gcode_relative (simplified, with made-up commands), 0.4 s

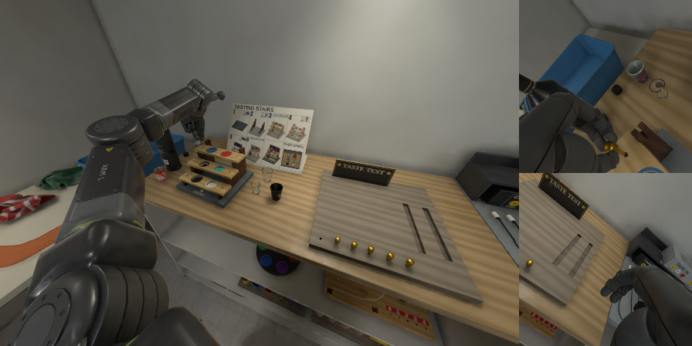R 400 -300 234, 9 2 -100, 96 26 9, 72, tips 15 3 125, 24 90 126, 6 90 125, -10 40 66, -21 39 59. L 487 703 187, 0 0 -100, -9 -100 0, 6, tips 15 -37 124, 23 -58 125, 6 -57 125, -10 -43 56, -22 -42 51. Base. Head 37 34. Camera 85 55 511, 63 50 -60, 60 -80 -3

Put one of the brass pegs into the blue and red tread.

T2 G91 G1 X-0.2 Y1.7 Z-6.4 A0.0 B0.0 C0.0 S0.0
